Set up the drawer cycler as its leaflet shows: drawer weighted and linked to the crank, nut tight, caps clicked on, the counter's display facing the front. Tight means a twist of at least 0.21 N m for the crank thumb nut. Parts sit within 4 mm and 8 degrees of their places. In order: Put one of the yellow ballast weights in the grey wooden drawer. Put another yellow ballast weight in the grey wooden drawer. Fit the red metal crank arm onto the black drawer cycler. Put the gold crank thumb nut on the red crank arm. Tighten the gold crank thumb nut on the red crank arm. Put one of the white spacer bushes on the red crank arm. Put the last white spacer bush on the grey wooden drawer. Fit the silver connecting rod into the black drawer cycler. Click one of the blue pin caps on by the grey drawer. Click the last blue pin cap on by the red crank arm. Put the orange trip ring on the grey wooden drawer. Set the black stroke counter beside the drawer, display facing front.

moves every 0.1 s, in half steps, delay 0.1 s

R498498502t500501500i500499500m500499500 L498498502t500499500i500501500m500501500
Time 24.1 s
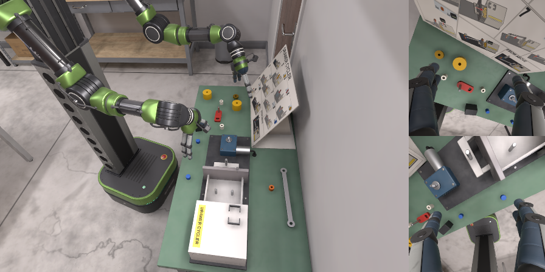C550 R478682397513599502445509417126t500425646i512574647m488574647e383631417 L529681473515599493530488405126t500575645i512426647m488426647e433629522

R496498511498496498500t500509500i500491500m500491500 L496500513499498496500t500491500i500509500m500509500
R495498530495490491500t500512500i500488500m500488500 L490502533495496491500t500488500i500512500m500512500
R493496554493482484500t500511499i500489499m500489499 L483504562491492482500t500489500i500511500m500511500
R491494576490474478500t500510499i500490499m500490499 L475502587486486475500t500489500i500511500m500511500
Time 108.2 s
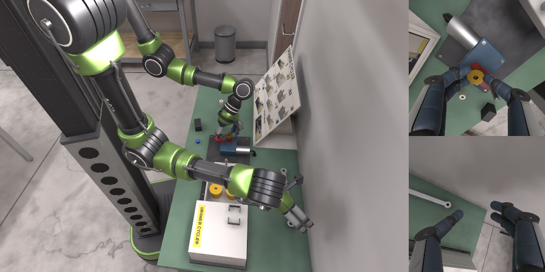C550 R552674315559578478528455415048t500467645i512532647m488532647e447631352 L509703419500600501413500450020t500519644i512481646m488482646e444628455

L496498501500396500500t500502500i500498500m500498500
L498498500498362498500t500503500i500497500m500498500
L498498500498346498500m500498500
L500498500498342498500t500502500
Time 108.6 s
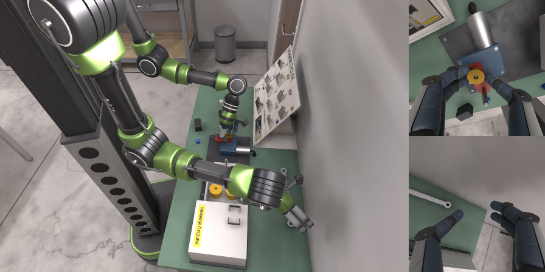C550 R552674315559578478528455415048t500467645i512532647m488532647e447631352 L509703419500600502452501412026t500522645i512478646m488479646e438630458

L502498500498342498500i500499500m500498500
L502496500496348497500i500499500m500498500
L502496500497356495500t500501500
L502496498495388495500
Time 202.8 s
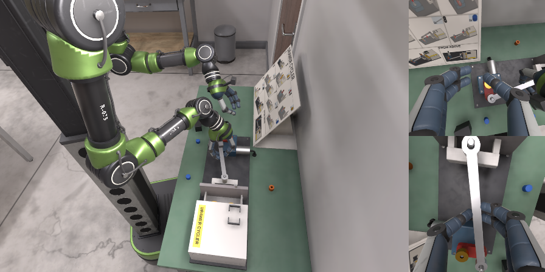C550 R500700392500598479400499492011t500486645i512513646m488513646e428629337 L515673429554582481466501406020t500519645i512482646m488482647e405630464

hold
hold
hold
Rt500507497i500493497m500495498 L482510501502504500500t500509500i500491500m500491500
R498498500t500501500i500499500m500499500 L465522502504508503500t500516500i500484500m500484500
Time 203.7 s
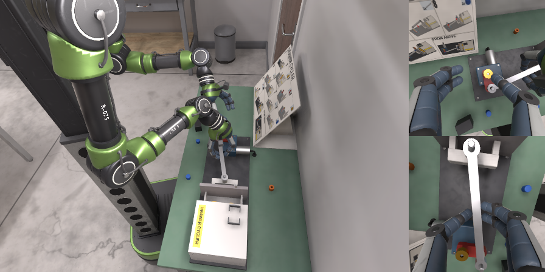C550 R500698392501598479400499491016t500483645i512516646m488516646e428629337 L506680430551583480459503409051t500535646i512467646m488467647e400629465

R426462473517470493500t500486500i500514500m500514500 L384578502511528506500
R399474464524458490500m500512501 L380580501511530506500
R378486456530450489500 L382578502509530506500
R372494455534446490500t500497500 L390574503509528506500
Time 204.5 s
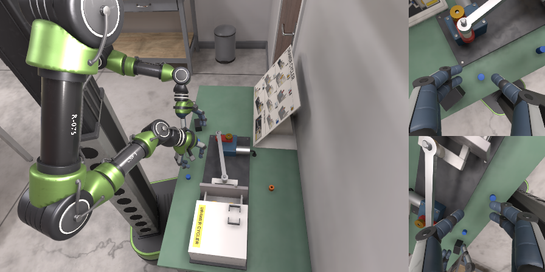C550 R471694382514599507413515453045t500468645i512530647m488530647e417609299 L474702430540588475436508424052t500535645i512466646m488466647e383623468

R454544486513480498500 L469526503504508503500
R466558488511484498500 L471526501502506502500
R481560495 L482520501
R490550498 L489514502
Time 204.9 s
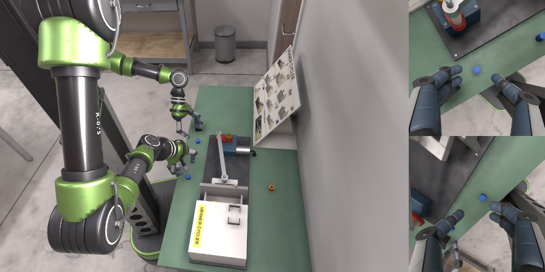C550 R464701380513598515419519445045t500468645i512531647m488530647e438604288 L469706430538589475432508427052t500535645i512466646m488466647e381622469

R496534501 L496508501
R498520502 L498504502
R498510502
hold
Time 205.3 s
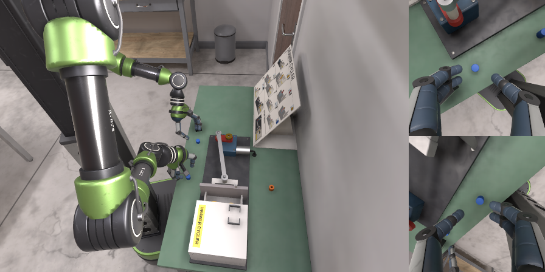C550 R463707380513598516420520444045t500468645i512531647m488530647e447606290 L468707430538589475432508427052t500535645i512466646m488466647e381622469

R500502500
R500502500
hold
hold
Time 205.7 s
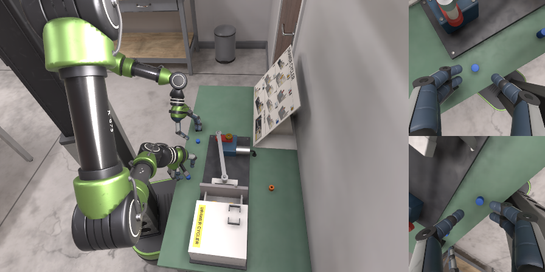C550 R463707380513598516420520444045t500468645i512531647m488530647e446606291 L468708430538589475432508427052t500535645i512466646m488466647e381622469

hold
R500510502493500503500t500504500i500495500m500495500
R501520504488500508500
R503528507486500512500t500504500i500495500m500494500
R506536511483500515500t500504500i500495500m500494500
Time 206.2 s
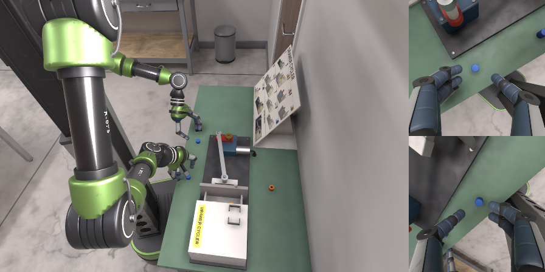C550 R464709379512598513419517443039t500471645i512527647m488527647e440607292 L469708430537589475432508427052t500535645i512466646m488466647e381622469

R508542512481498517500t500504500i500495500m500494500
R510546514483498515500t500504500i500495500m500494500
R508542510488498512500t500504500i500495500m500494500
R505532505t500504500i500495500m500494500
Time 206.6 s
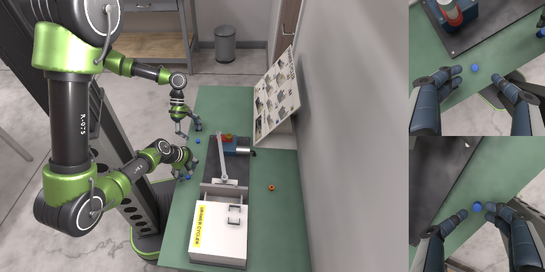C550 R464715381503600503419505442028t500476645i512522647m488520647e421613302 L468707430538589475432508427052t500535645i512466646m488466647e381622469

R502520502t500504500i500495500m500494500
R500510500t500504500i500495500m500494500
Rt500504500i500495500m500494500
R500502500t500504500i500495500m500494500
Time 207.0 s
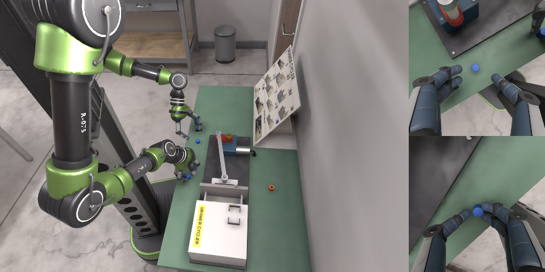C550 R465719381500600500419500442017t500480645i512516647m488513647e419615307 L468708430538589475432508427052t500535645i512466646m488466647e381622469

Rt500504500i500495500m500494499
Rt500501500i500498500m500498499
Rt500506498i500495498m500495498
Rt500511495i500492496m500492496
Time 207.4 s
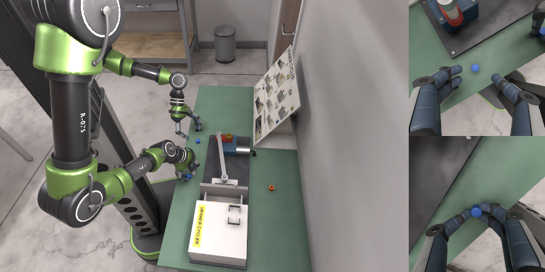C550 R465719381500600500419501442012t500482646i512513647m488509647e419615307 L468707430538589475432508427052t500535645i512466646m488466647e381622469

Rt500513495i500491496m500491496
Ri500490496m500491496
Ri500489496
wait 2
R500502500
hold
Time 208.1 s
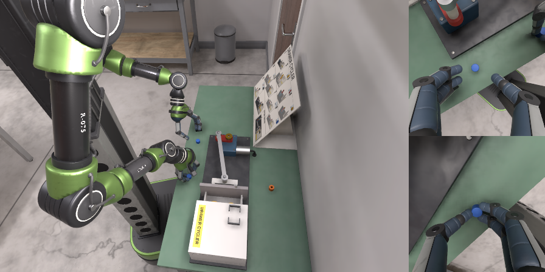C550 R465720381500600500419500442009t500484645i512512647m488508646e419615307 L468707430538589475432508427052t500535645i512466646m488466647e381622469

hold
R500486500
R500468500
R504442499500502500500
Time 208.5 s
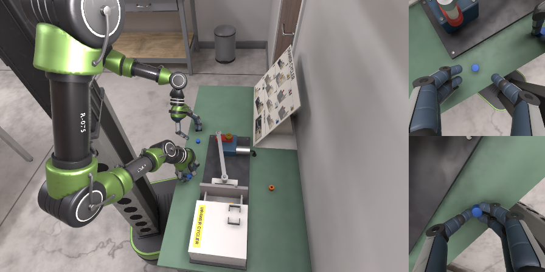C550 R465719381500600500419500442009t500484645i512513647m488508646e419615307 L468708430538589475432508427052t500535645i512466646m488466647e381622469

R511422498500506500500
R533408487498518500500
R559404478498532500500
R587416466500546500500
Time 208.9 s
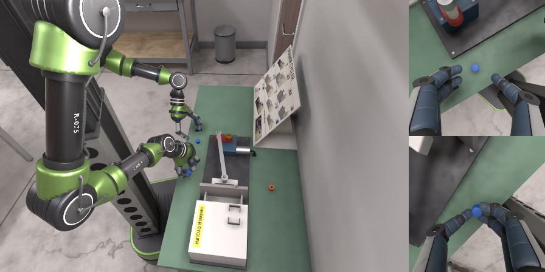C550 R467709380500600500417500444008t500485645i512513647m488508646e414612305 L468707430538589475432508427052t500535645i512466646m488466647e381622469

R605432457500556500500
R616448451500562500500
R621456448498564500500
R614462451498560500500
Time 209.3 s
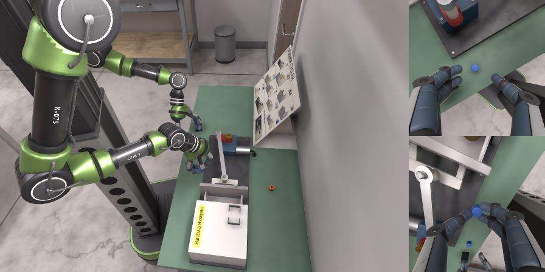C550 R481697375500600500405500470008t500485645i512513647m488508646e397614324 L468707430538589475432508427052t500535645i512466646m488466647e381622469

R601468455498552500500
R577478465498540500500
R557488473498530500500
R533496483498520500500
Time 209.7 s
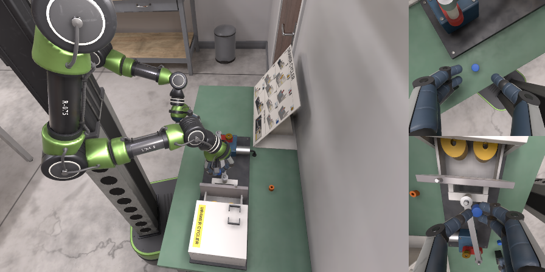C550 R498691368500600500400500499008t500485645i512513647m488508646e400620340 L468708431538589475432508427052t500535645i512466646m488466647e381622469

R518500491
R507502497
R502504500
R500504500i500488495m500492497
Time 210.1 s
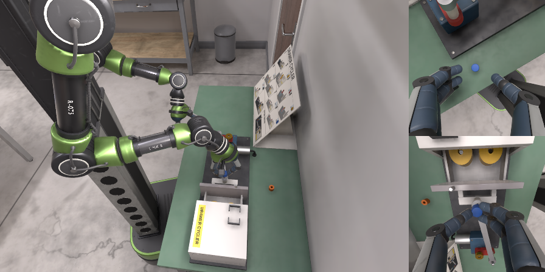C550 R502691366500600499400500508008t500485645i512513647m488508646e404622343 L468707430538589475432508427052t500535645i512466646m488466647e381622469

hold
hold
hold
Rt500516493i500484493m500489495
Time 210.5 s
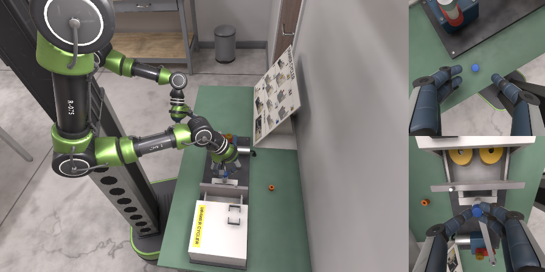C550 R503691366500600499400500508008t500485645i512512647m488508646e404622343 L468708430538589475432508427052t500535645i512466646m488466647e381622469

R500504502503500505500t500521490i500480491m500484493
R499508504503500507500t500522489i500480490m500484492
R499512504t500521490
R498514502i500480490
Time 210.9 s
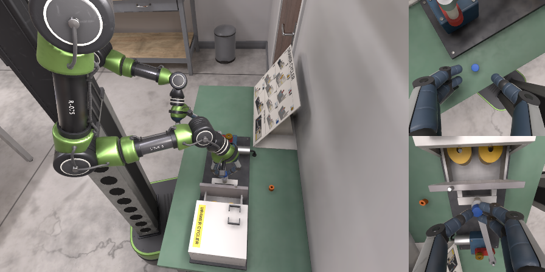C550 R502692366498600500400498508007t500486644i512512646m488507646e404623343 L468707430538589475432508427052t500535645i512466646m488466647e381622469

R498514500
R500512500
R500512500
R500514500
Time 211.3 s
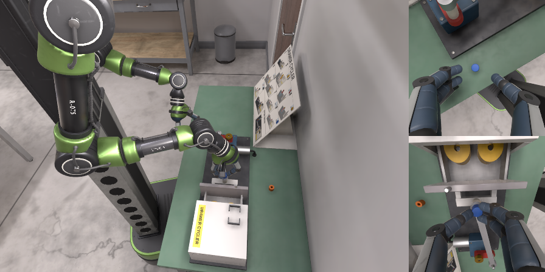C550 R502694366497600501400497508007t500486644i512512646m488507646e405623344 L468707430538589475432508427052t500535645i512466646m488466647e381622469

R500514500
R500514500
R500516500
R500518500
